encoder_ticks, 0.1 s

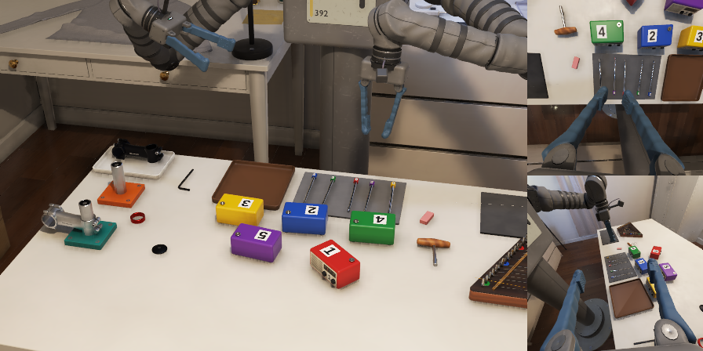R joints 9 46 20 123 -97 109 -78, 383 -240 329, 12 92 -36, 99 -12 4, 124. L joints 70 45 -66 130 -148 127 29, 420 152 193, 13 -6 -99, -11 -99 4, 30. Camera 1902 357 1002, -81 -26 -53, -29 96 -4
2151,2566,2280,3452,943,3293,1161,124,2843,2557,1293,3525,367,3493,2374,30

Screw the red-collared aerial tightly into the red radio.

2150,2566,2281,3452,943,3293,1161,124,2798,2491,1229,3415,401,3473,2416,30
